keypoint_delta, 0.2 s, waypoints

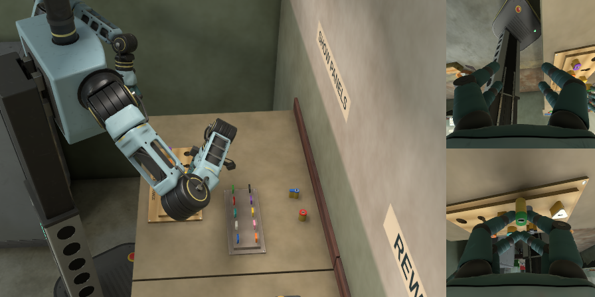R -99 1181 1126, -41 91 7, -15 0 -99, 10, tips 19 -12 130, 19 14 131, -19 5 127, -19 -6 127. L -353 1121 1404, -9 90 -42, 98 0 -21, 64, tips 18 40 131, 19 -40 131, -19 -40 131, -19 40 131. Base. Camera 1255, 0 68 73, 100 1 0

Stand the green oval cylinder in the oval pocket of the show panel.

R469503495491499470501499490t500517492i500473485m500483490r500517490 L500500500504500499495500501t500500500i500500500m500500500r500500500 B500500500
